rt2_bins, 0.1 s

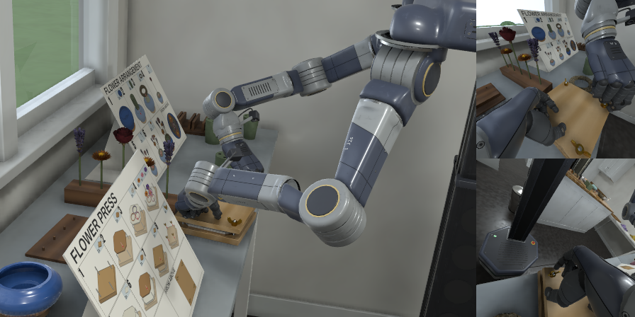R 404 -10 64, 0 0 -100, -85 52 1, 25, tips 15 20 124, 14 75 126, 7 44 75, -9 40 66, -21 40 59. L 457 110 56, -27 -52 -81, -87 49 -2, 13, tips 19 -29 123, 17 -70 125, 6 -44 73, -10 -41 64, -21 -39 59. Base. Camera 73 1392 730, 23 -90 -37, -96 -28 9

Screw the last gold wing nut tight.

0 128 128 128 128 128 128 191 128 128 128 128 128 128 128 128 128 128 128 128 128 128 128 128 128 128 128 128 128 200 128 128 128 128 128 128 128 128 128 128 128 128 128 128 128 128 128 128
